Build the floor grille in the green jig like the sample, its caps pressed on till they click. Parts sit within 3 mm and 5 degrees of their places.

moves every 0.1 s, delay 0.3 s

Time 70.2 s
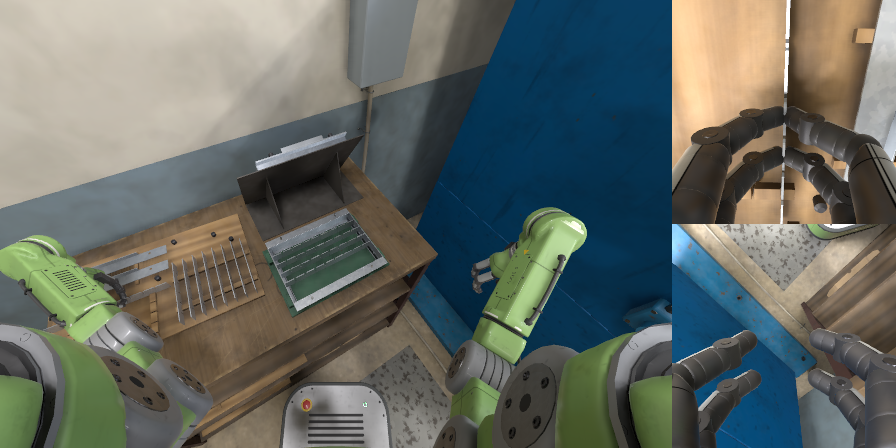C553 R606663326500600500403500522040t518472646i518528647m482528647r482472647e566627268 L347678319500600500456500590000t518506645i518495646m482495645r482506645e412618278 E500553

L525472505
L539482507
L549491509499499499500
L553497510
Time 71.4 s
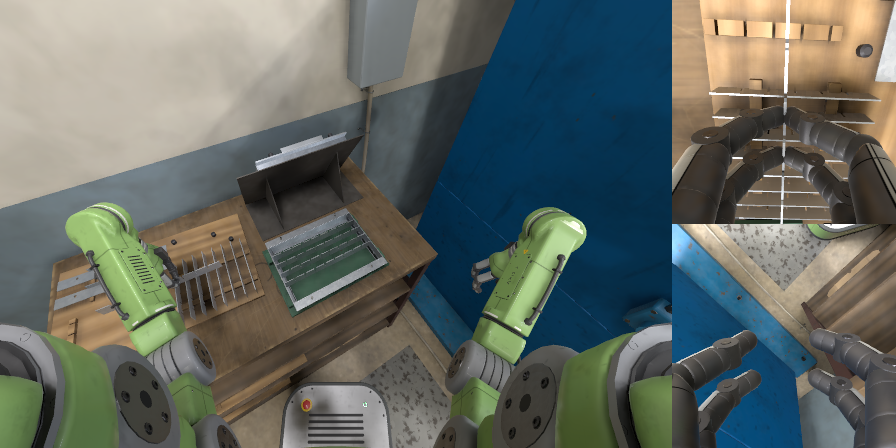C553 R606663326500600499403500522040t518472646i518528647m482528647r482472647e566627268 L395662328499600500454499589000t518506645i518495646m482495645r482506645e440621269 E500553

L555502510
L554501511
L554501511
L555501511500499499500
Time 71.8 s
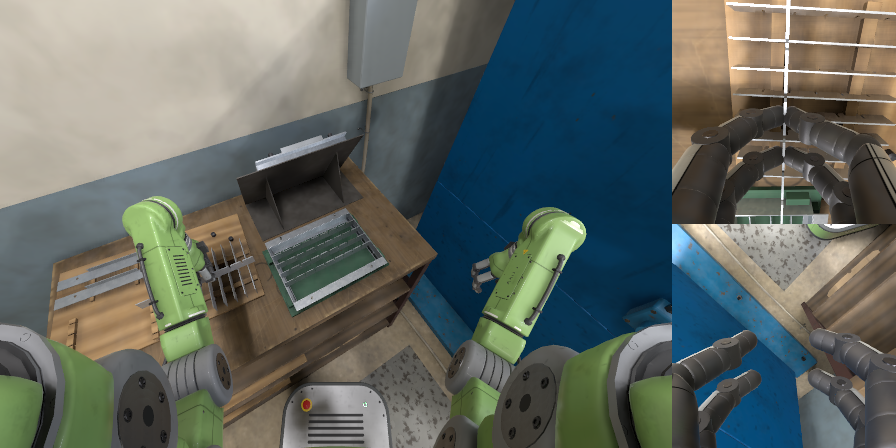C553 R606663326500600499403500522040t518472646i518528647m482528647r482472647e565627268 L421662333499600500453500588000t518506645i518495646m482495645r482506645e448623266 E500553

L555501510
L554501510
L554501511
L555502511500499499500
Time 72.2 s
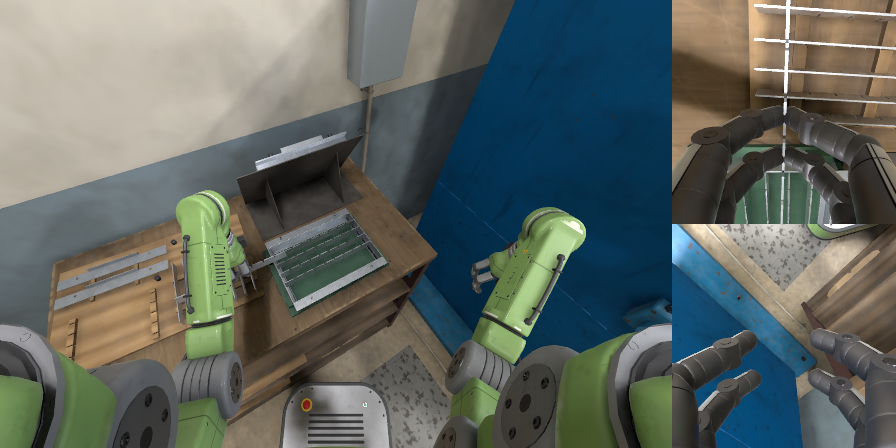C553 R606663326500600499403500522040t518472646i518528647m482528647r482472647e565627268 L444662337499600500453500588000t518506645i518495646m482495645r482506645e452624265 E500553

L555501511
L555501510
L554501510
L554501511500499499500
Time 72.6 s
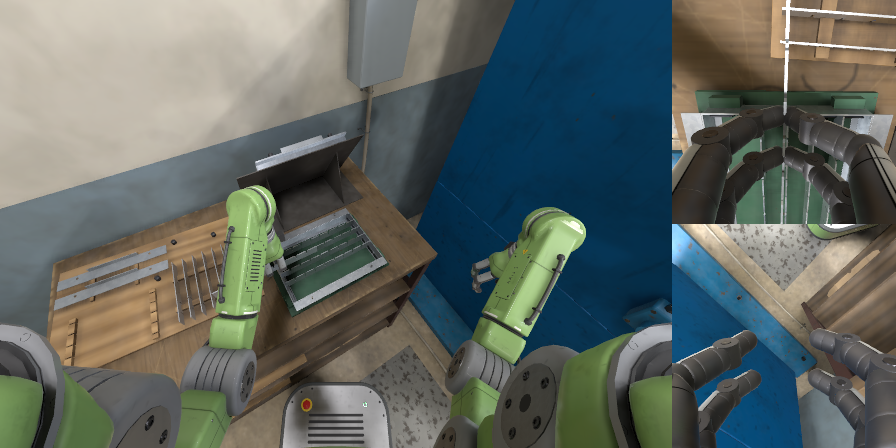C553 R606663326500600500403500522040t518472646i518528647m482528647r482472647e565627268 L464662340499600500452500588000t518506645i518495646m482495645r482506645e456625270 E500553

L554501511
L553503510
L549506509
L543510509
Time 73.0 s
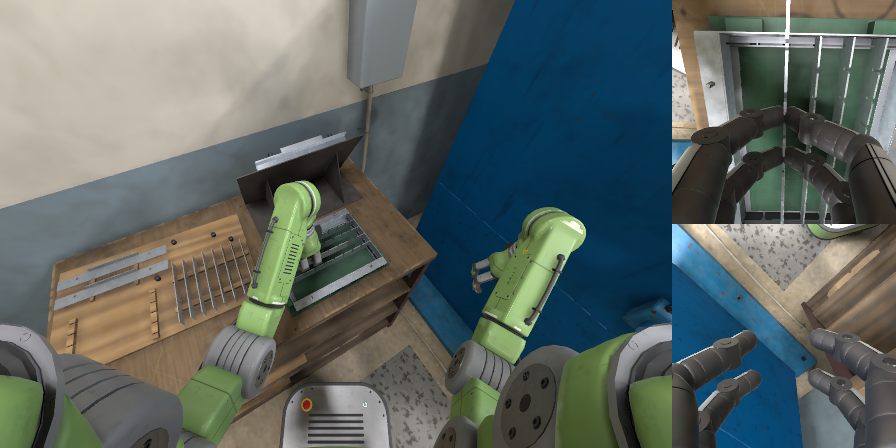C553 R605663326500600500403500522040t518472646i518528647m482528647r482472647e565627268 L490662345499600500451500587000t518506645i518495646m482495645r482506645e464626278 E500553

L529514506
L515516503
L505511502
hold
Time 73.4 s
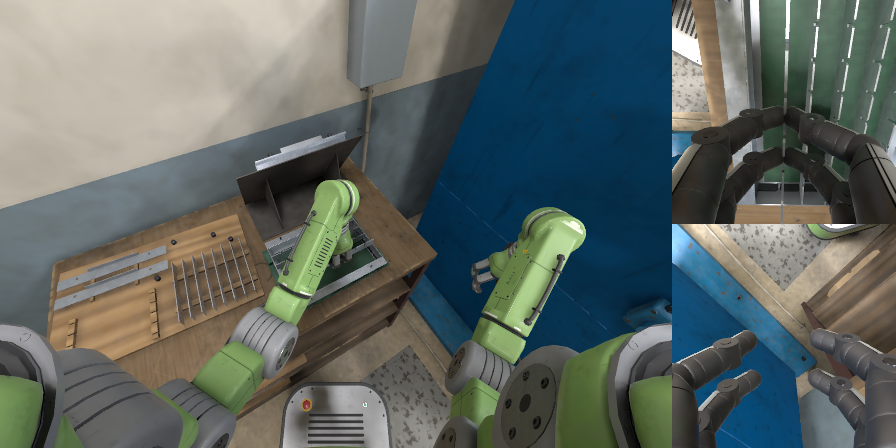C553 R605663326500600500403500522040t518472646i518528647m482528647r482472647e565627268 L504667347499600500451500587000t518506645i518495646m482495645r482506645e471627284 E500553

L501502501500499500500
hold
L502501501500500500500
hold
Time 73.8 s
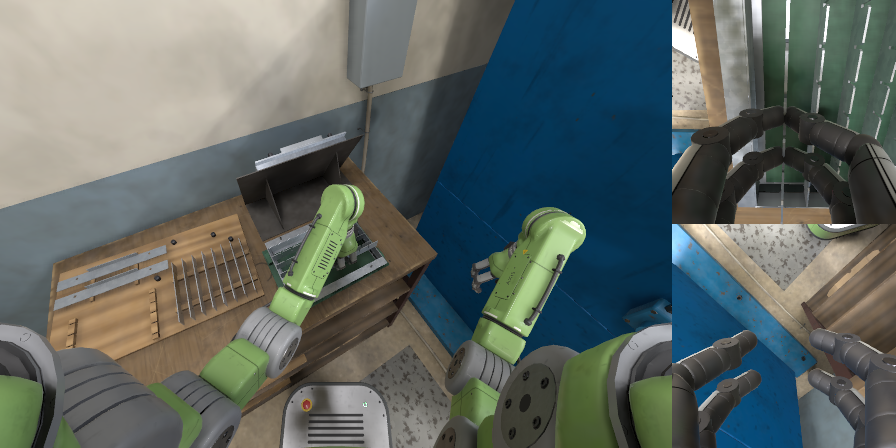C553 R605663326500600500403500522040t518472646i518528647m482528647r482472647e565627268 L505668347500600500450500587000t518506645i518495646m482495645r482506645e472628284 E500553

L501503501499500501500
L500506501497500503500
L500507501
L501506502499500502500t501473483m499538471r499462471
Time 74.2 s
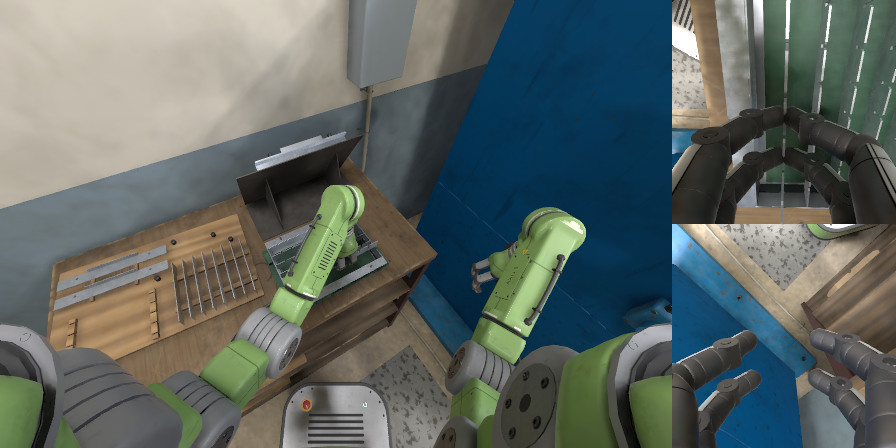C553 R605663326500600500403500522040t518472646i518528647m482528647r482472647e565627268 L505668347500600500451500587000t518506645i518495646m482495645r482506645e472628284 E500553

L502507502
L503507502
L503505502
L503503503
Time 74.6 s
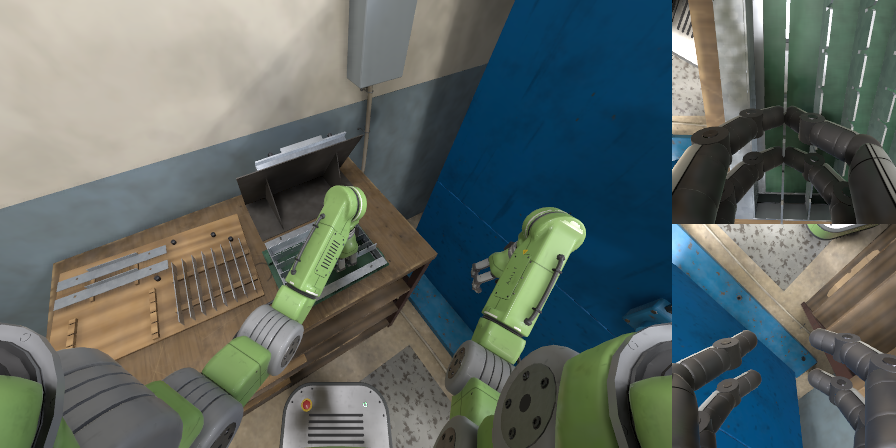C553 R605663326500600500403500522040t518472646i518528647m482528647r482472647e565627268 L505671347497600497451501587000t519506645i518495646m482495645r482506645e473628285 E500553

L503503503
L503504502500500499500
L502505501
L501506501500500499500
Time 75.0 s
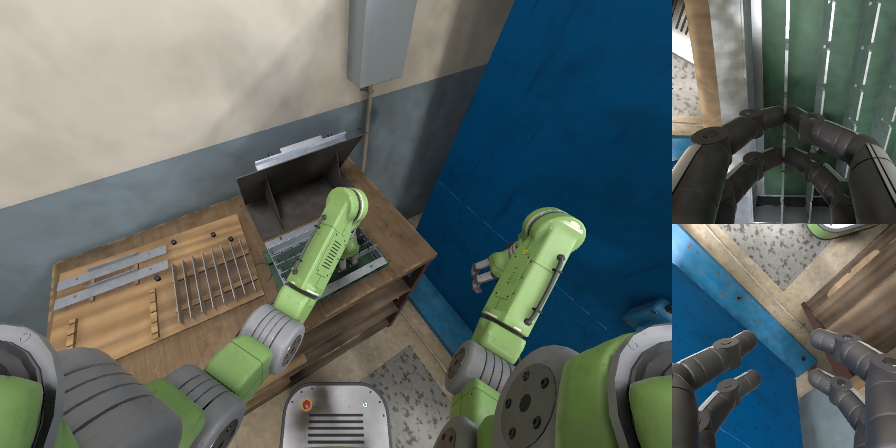C553 R605663326500600500403500522040t518472646i518528647m482528647r482472647e565627268 L506672348497600497451501587000t519506645i518495646m482495645r482506645e473629285 E500553

L501507501500500499500
L500506501501500499500
L500506500
L501507500
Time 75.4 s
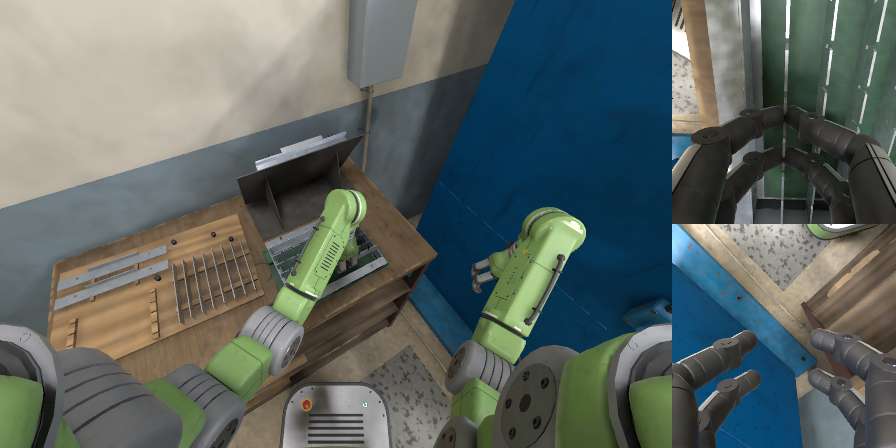C553 R605663326500600500403500522040t518472646i518528647m482528647r482472647e565627268 L505674348499600498451501587000t519506645i518495646m482495645r482506645e472630285 E500553

L501507501500500500500
L501507502
L501506502
L501506501
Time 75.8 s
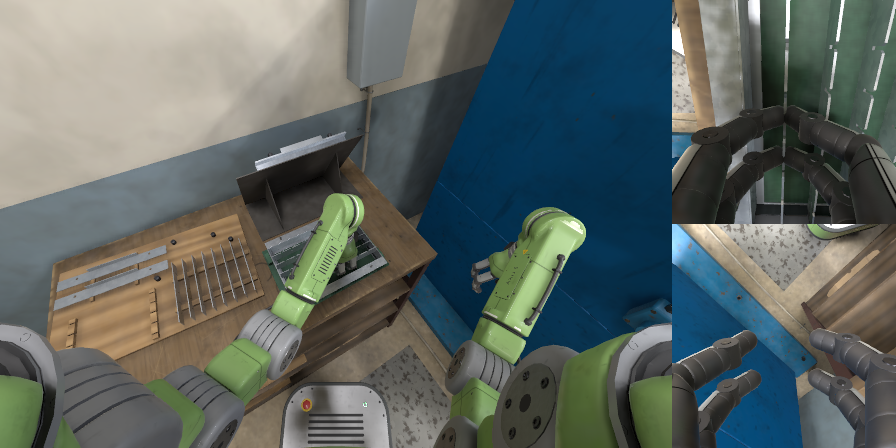C553 R605663326500600500403500522040t518472646i518528647m482528647r482472647e565627268 L505677347499600498451501587000t519506645i518495646m482495645r482506645e472631283 E500553

L501506501
L501505501
L501504501
hold
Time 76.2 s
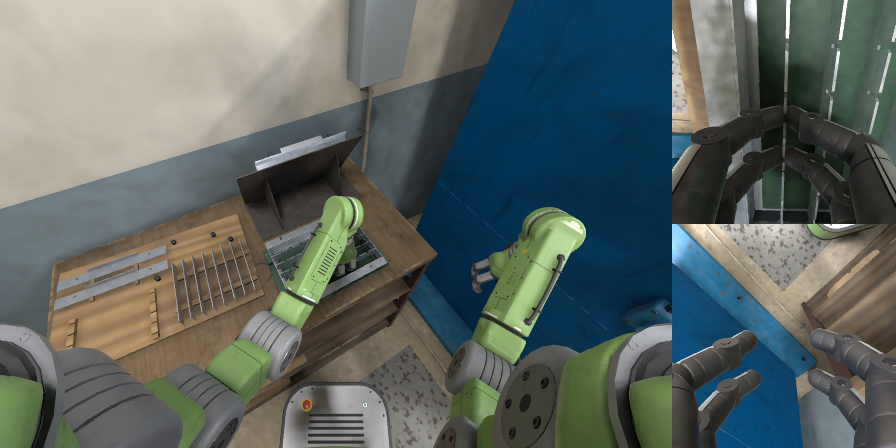C553 R605663326500600500403500522040t518472646i518528647m482528647r482472647e565627268 L505679347499600498451501587000t519506645i518495646m482495645r482506645e471632283 E500553

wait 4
L501502502
L501503502
hold
hold
Lt500483491i500527484m500525485r500475485
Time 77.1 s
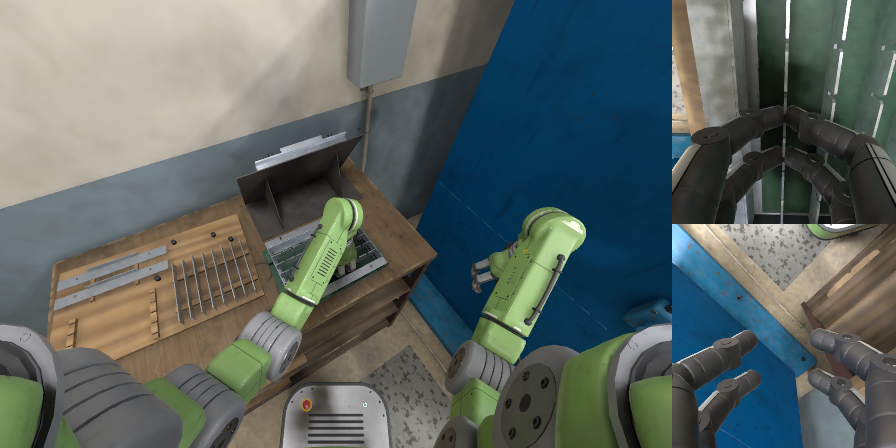C553 R605663326500600500403500522040t518472646i518528647m482528647r482472647e565627268 L505680348499600499451501587000t519506645i518495646m482495645r482506645e471632283 E500553

L501502501t500497499i500505498m500505498r500495498
Lt500501500i500499500m500499500r500501500
Lt500501500i500499500m500499500r500501500
Lt500502499i500499499m500499499r500501499
Li500499499m500499499r500501499
L501500501m500499500
L501491501t500501500i500499500m500499500r500501500
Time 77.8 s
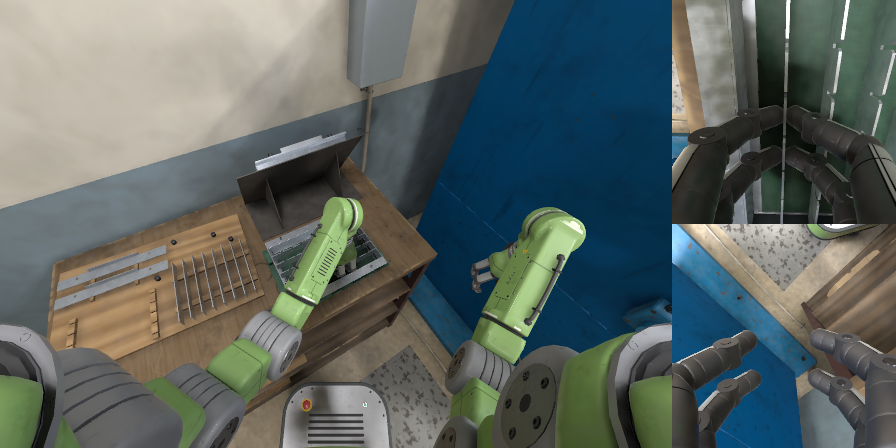C553 R605663326500600500403500522040t518472646i518528647m482528647r482472647e565627268 L505680348499600499451501587000t519508646i518492646m482492646r482508646e471632283 E500553

L500482501500499500500
L497479502500495500500t500500501i500498500m500499500
L491481502500489500500t500501501i500497501m500498501r500502501
L480485503500483500500m500498501
